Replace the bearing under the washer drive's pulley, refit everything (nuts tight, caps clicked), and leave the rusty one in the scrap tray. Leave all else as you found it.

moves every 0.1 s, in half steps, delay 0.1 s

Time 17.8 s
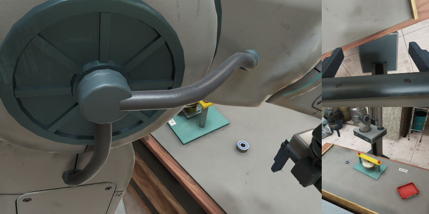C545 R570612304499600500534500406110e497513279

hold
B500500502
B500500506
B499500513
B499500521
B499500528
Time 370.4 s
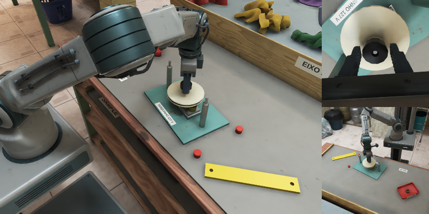C545 R527637415500600500509500600048e488551341

R498500501500500500460
R500500500500500500462
hold
R500500500500524500500e499498502
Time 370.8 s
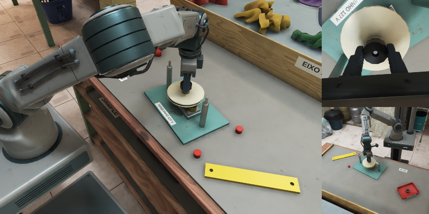C545 R527637415500600500509500600038e488551341

R500500500500568500500
R498500501500598500500
R498500501500608500500e482468524
R500500500501608502500
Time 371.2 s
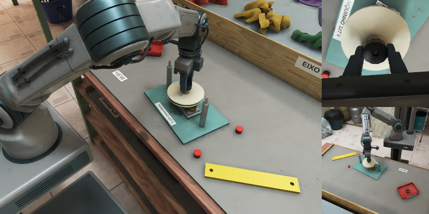C545 R527637415500600500566500575038e485546345

R500500500501608502500
R500500500501608502500
R501500502501610502500e481472528
R501500502501610502500
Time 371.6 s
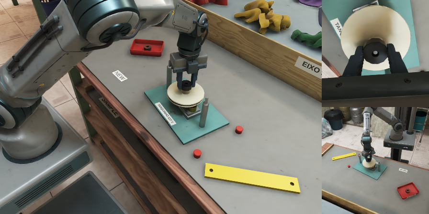C545 R527637415500600499599500515038e482541350

R501500502502608501500
R501500502502608501500e481480527
R501500502502608501500
R501500502502608501500
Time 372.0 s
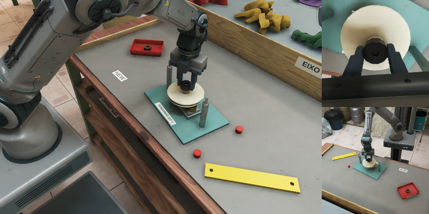C545 R527637415500600499579499439038e478535357

R501500502502608499500e483482528
R501500502502608499500
R501500502502608499500
R501500502502608499500
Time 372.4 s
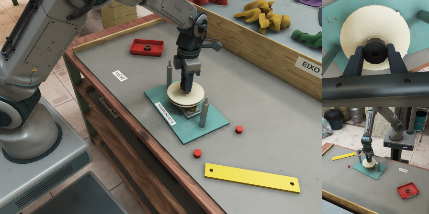C545 R527638415500600499511499401038e474532364

R500500500502610499500e484488523
R500498500502610499500
R500498500502608499500
R500498500502608499500
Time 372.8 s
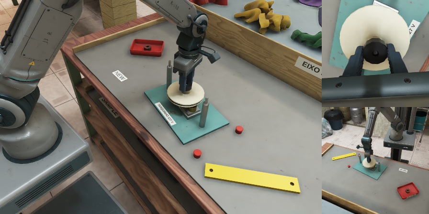C545 R527638415499600499435499424038e470529371

R500498500502608499500
R500498500501608498500e486494523
R500498500501608498500
R500498500501608498500
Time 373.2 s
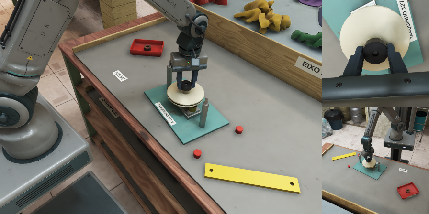C545 R527638415499600500400499504038e466528378

R500498500501608498500
R500498500501584498500
R500498500501542498500
hold
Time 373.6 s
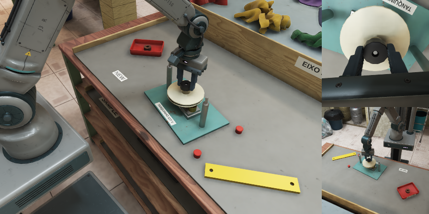C545 R527638415499600500419499559038e464527383

hold
R500498500499500498510
R500498500499500498509
hold
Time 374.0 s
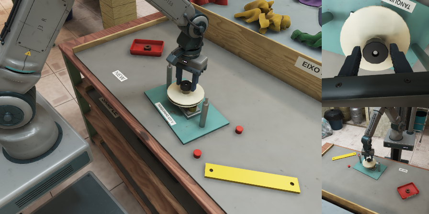C545 R527637415499600500419500559047e464527383

hold
R500500500500492500500
R500500500500454500500e507502481
R500500500500414500500
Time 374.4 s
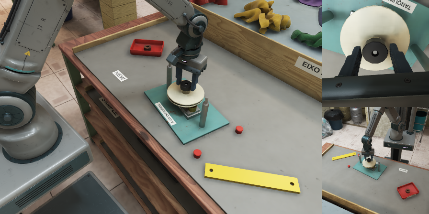C545 R527637415500600500412500547047e464527382

R501500498500396500500
R500500500500392500500
R500500500500392500500e516504468
R500500500500392500500
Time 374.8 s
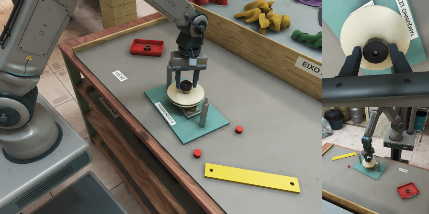C545 R527637415500600500402500481047e466527378

R500500500500392500500
R499500502500390500500
R500500500500390500500e517510466
R499500498500392500500
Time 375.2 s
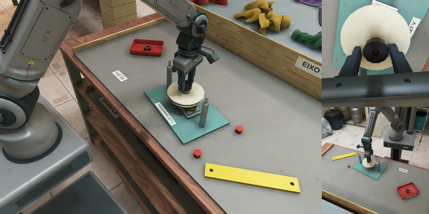C545 R527637415500600500447500415047e469529371

R499500498500392500500
R501500502500392500500e518514468
R501500502500392500500
R500500500500392500500
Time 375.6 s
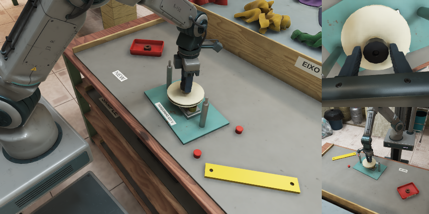C545 R527637415500600500534500406047e474532363

R500500500499392498500e519518465
R499500498499392498500
R499502498500392500500
R500500500500392500500
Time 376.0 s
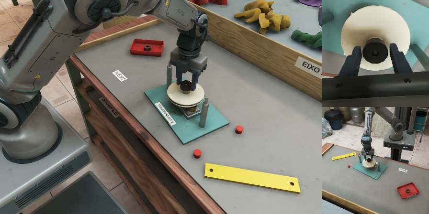C545 R527637415500600500587500450047e477535357

R500500500500392500500e521528467
R500500500500392500500
R500500500499392498500e521532467
R500500500499392498500
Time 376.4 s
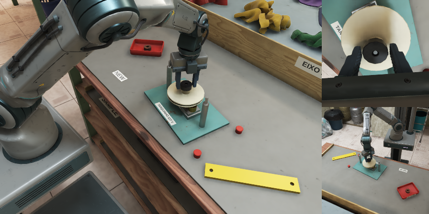C545 R527637415500600500596500528047e482541350

R500500500500392500500
R500500500500392500500
R500500500500392500500e521536473
R498500501500398500500
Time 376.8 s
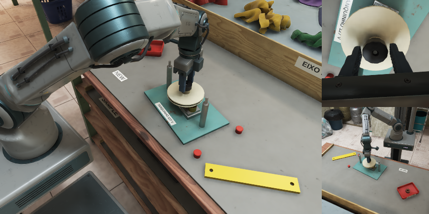C545 R527637415500600500546500589047e486547344

R500502500500436500500
R500500500499476498500
hold
R500500500500502500490
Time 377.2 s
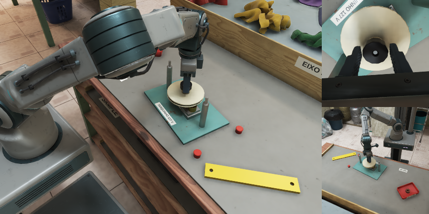C545 R527637415500600500509500600047e488552341

hold
hold
R498500501500500500495
R498500501500506500500
R498500501500544500500e496490507
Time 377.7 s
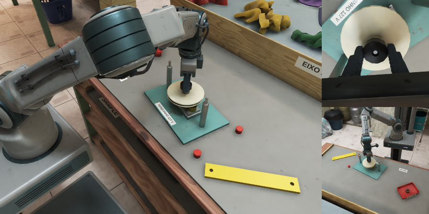C545 R527637415500600500510500600040e488552341

R498500501501586502500
R498500501501606502500
R498500501501610502500
R500500500501608502500e481470527
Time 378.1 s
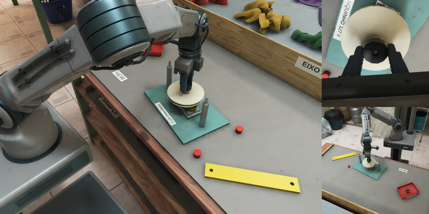C545 R527637415500600500558500581040e486547345

R500500500501608502500
R501500502500610500500e481474527
R501500502500610500500
R501500502502608501500
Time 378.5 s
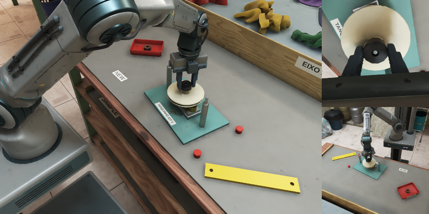C545 R527637415500600499599500514040e481540351

R501500502502608501500
R501500502502610499500e481478528
R501500502502610499500
R501500502502608501500
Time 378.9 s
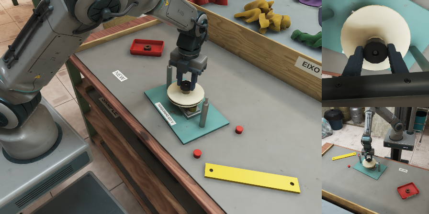C545 R527637415500600499572499430040e476534360

R501500502502608501500
R501500502502610499500e483486528
R501500502502610499500
R500500500502610501500
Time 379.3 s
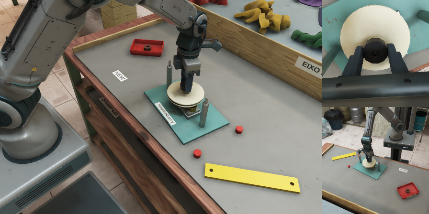C545 R527637415500600500501500400040e472531366

R498500501501614502500
R498500501502616501500e485490527
R501498502502616499500
R500498500502614499500
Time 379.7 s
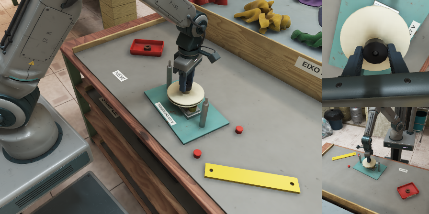C545 R527638415500600500429500430040e469528373

R500498500502614501500
R502498499502616499500e488494522
R502498499502608499500
R500498500502570499500
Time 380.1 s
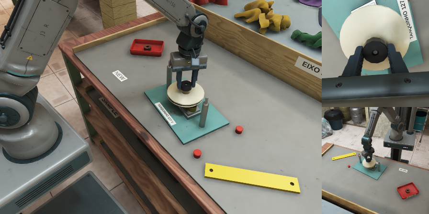C545 R527638415500600499400500493040e467527378

R500500500502530499500
hold
R499500498500506500490
hold
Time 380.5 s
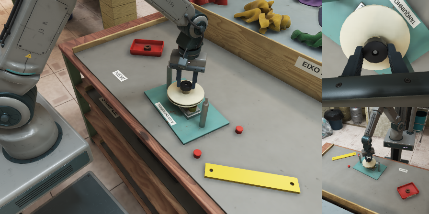C545 R527637415500600500402500522039e466527379

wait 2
R499500498500512500500
R499500498500548500500
R499500498500582500500
R500500500500564500500
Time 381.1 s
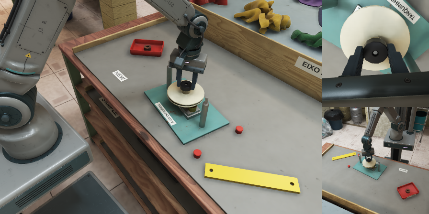C545 R527637415500600501409500541039e465527380

R500500500500532500500
hold
R500500500
R500500500500512500510
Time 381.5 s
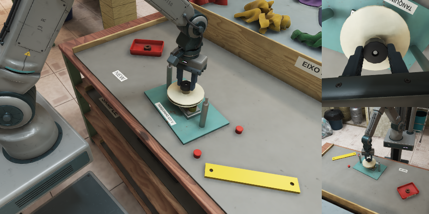C545 R527637415500600500416500554039e464527382

R500500500500512500508
hold
hold
R500494500
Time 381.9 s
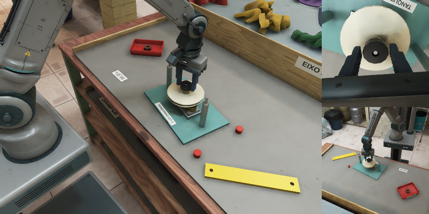C545 R527638415500600500419500558047e464527382

R500476500500496500500
R500454500500486500500
R500428500498472501500
R501410498498460501500e471478473
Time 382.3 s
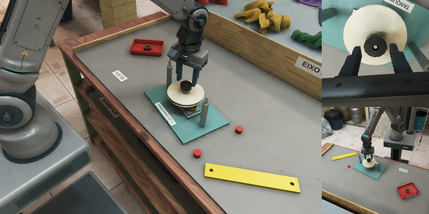C545 R527631415500600500415500553047e462525381

R502410491500454500500
R506422479500452500511
R515454460500450500500
R523490437500450500500
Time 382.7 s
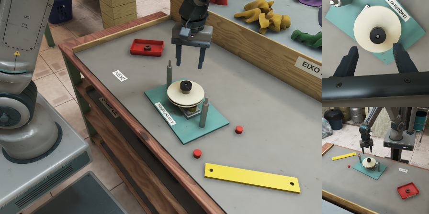C545 R528613412500600500402500521058e456521376

R530516416500450500500
R533530407500450500500
R536538402498448501500
R537540399498448501500
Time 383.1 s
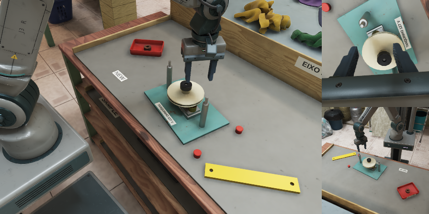C545 R535618392500600500402500478058e460522367

R537538399500448500500e533520449
R537536399499448498500e532522445
R537538397499448498500e532524445
R535538400500446500500e532528445
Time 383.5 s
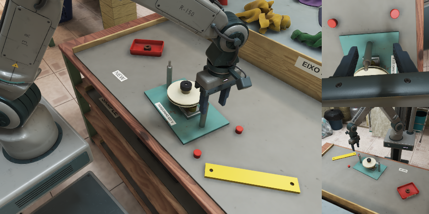C545 R543626370500600500418500443058e467527356

R536538402500448500500e532534445
R532540405498450501500e532536445
R529552421498448499500
R523564437499448498500
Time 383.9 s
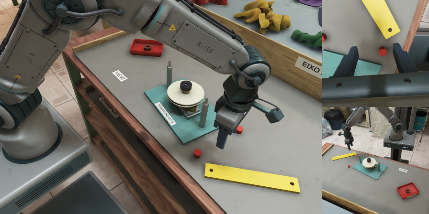C545 R550633352500600500441500419058e472532347

R512578463500450500500
R506584484500456500500
R501572498500466500500
R500548500499476498500
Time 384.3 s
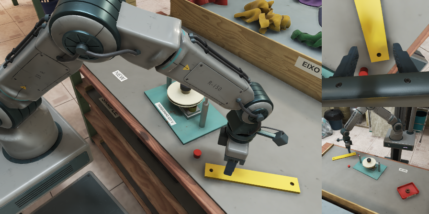C545 R552652345499600501475500403058e481543338

R500522500499488498500
hold
hold
R498500501
R500502500
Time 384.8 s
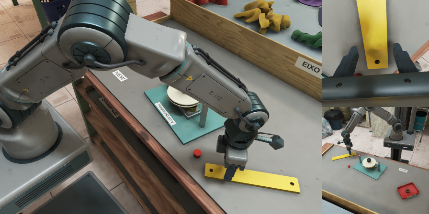C545 R552655345500600500481500402058e482544337

R506512500
R510524499
R508530500
R504530499
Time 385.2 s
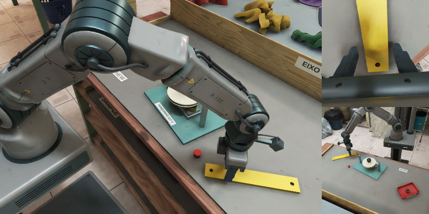C545 R554657345500600500480500402058e483546337

R502524499
R500518500
hold
hold
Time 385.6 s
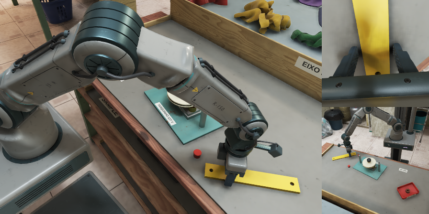C545 R554663345500600500480500402058e486550337

hold
R500500500500500500460
R500500500500500500460
R500500500500500500460
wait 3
R500500500500500500460
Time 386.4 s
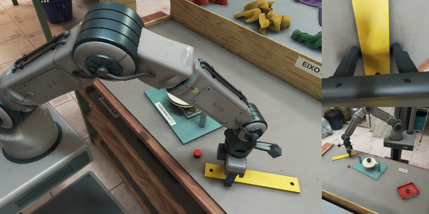C545 R554663345500600500480500402045e486550337

R500500500500500500490
R500500500500500500490
R500500500500500500490
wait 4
R500480500e491492497
R498456501e482480497
R497434503e475466501
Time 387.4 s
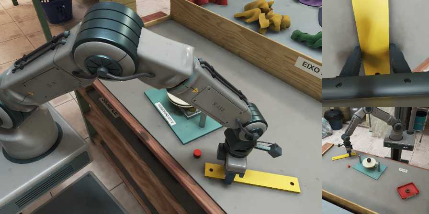C545 R554662345500600500480500402044e485549337

R496424507500502500500e471460507
R485426521500508500500e467456516
R473436537500512500500
R461448557500518500500
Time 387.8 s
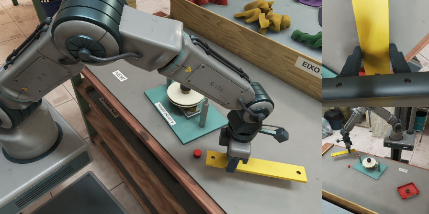C545 R552645348500600500477500403044e477538340

R452458570500522500500
R446462578500524500500
R443460582500526500500
R441460584500526500500
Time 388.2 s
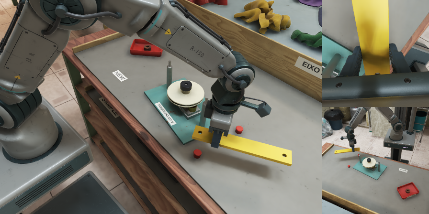C545 R543637361500600500463500407044e470531347

R441460584500526500500e453462539
R441460584500526500500
R441460584501528502500
R442460586501528502500
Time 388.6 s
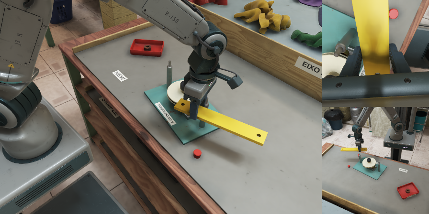C545 R530629379500600500445500416044e460522357

R441460584502526499500
R441460582502526499500
R441460584500526500500
R444460585500526500500
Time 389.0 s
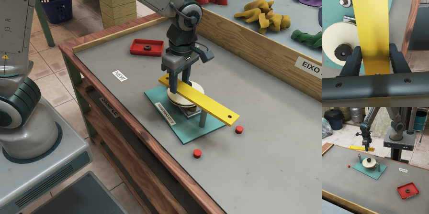C545 R517620397500600500429500429044e449516365

R443462583500526500500
R447468574500524500500
R455478565501520502500
R465506552501516502500
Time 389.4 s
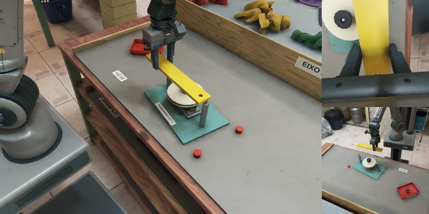C545 R505612414500600500417500444044e441513371

R474532539500512500500e513506509
R484544523
R494540508500502500500
R500524500
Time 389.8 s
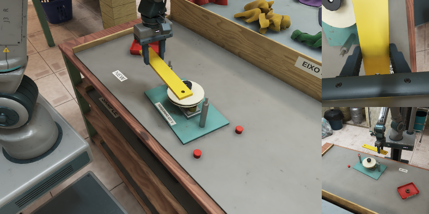C545 R499618423500600500412500452044e443515373

hold
hold
hold
hold
R521500506
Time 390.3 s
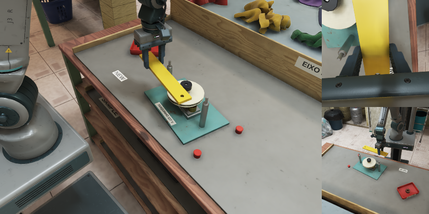C545 R499621423500600500412500452044e444515374

R541500513
R555502517
R559500518
R559500518
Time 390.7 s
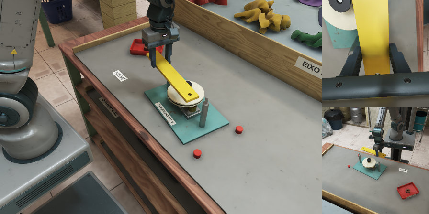C545 R508621426499600500412499452044e453519376

R557502517
R541510513499502498500
R523518508
R509522502
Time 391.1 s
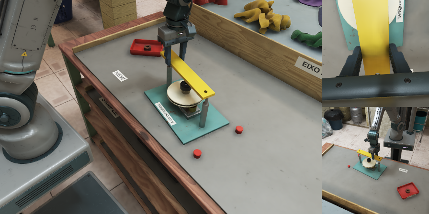C545 R518622429500600500412500453044e459523378

R502524499
R500516500
hold
hold
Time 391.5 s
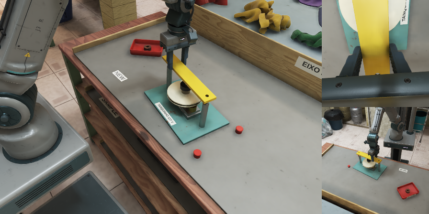C545 R519626430500600500412500453044e461524379

hold
R499500498
R499502498
R500508500
R500514500500500500500e511506495
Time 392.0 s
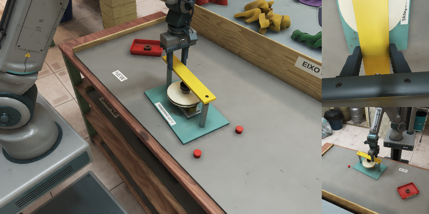C545 R519627429500600500412500453044e461524379

R500516500e511506495
R499514498
R498514501
R500516500
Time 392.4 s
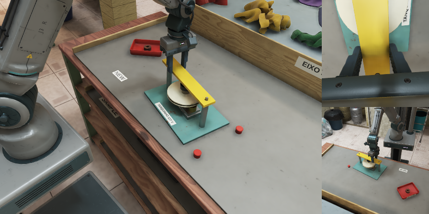C545 R519630429500600500412500453044e463526379

R500516500
R498516501
hold
hold
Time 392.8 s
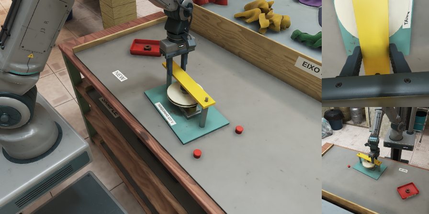C545 R519633429502600497412500452044e464526381

hold
R499506502507500504510
R499506502507500504508
hold
hold
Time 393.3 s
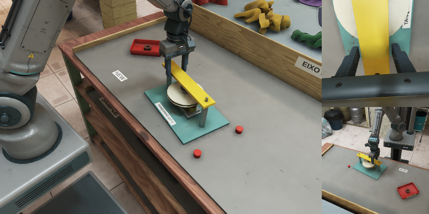C545 R519634429501600498412500452052e465527380

R500486500
R500464500
R502444493
R503434482
